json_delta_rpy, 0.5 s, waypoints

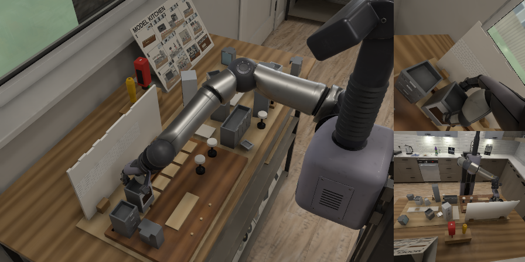R 546 128 130, -1 0 -100, 100 0 -1, 49, tips 13 7 104, 20 69 106, 6 69 106, -8 36 46. Base. Camera 43 622 993, 37 -62 -69, -88 -48 -4

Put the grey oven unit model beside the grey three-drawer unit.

{"arm": {"position": {"x": -1.7, "y": 12.7, "z": -3.4}, "rotation": {"roll": 0.0, "pitch": -0.5, "yaw": -0.1}, "grip": 0.42, "thumb": {"thumb_x": 1.1, "thumb_y": 15.9, "thumb_z": -1.1}, "index": {"index_x": -0.2, "index_y": -7.1, "index_z": -1.1}, "middle": {"middle_x": -0.4, "middle_y": -8.0, "middle_z": -1.3}, "ring": {"ring_x": 0.0, "ring_y": 0.1, "ring_z": 0.0}}, "base": {"forward": -0.1, "left": -0.2, "turn_left": 0.0}}
